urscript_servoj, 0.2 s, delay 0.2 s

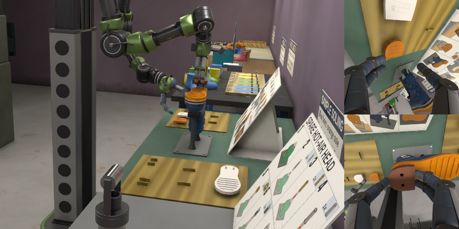R joints 1 5 110 42 -110 106, 476 -160 1015, -1 -2 -100, 0 -100 2, 50, tips 0 -33 144, 12 34 146, -12 34 146. L joints -49 -28 92 -106 -37 -39, 361 31 843, 56 -39 -73, 82 12 56, 66, tips 0 42 146, 12 -41 147, -12 -41 147. Torso joints 760. Base. Camera 655 -1740 1305, -17 95 -27, 98 19 5
servoj([0.0171, 0.0879, 1.9144, 0.7347, -1.9193, 1.8477]) # right
rq_move(155) # right
set_thumb([0.000, -0.033, 0.144]) # right
set_index([0.012, 0.034, 0.146]) # right
set_middle([-0.012, 0.034, 0.146]) # right
servoj([-0.8605, -0.4865, 1.5999, -1.8476, -0.6526, -0.6739]) # left
rq_move(121) # left
set_thumb([0.000, 0.042, 0.146]) # left
set_index([0.012, -0.041, 0.147]) # left
set_middle([-0.012, -0.041, 0.147]) # left
set_torso([0.760])
set_base([0.000, 0.000, 0.0000])

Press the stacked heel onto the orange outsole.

servoj([0.0093, 0.0779, 1.8872, 0.7134, -1.8922, 1.8255]) # right
rq_move(185) # right
set_thumb([0.000, -0.008, 0.137]) # right
set_index([0.012, 0.012, 0.140]) # right
set_middle([-0.012, 0.012, 0.140]) # right
rq_move(119) # left
set_index([0.012, -0.042, 0.147]) # left
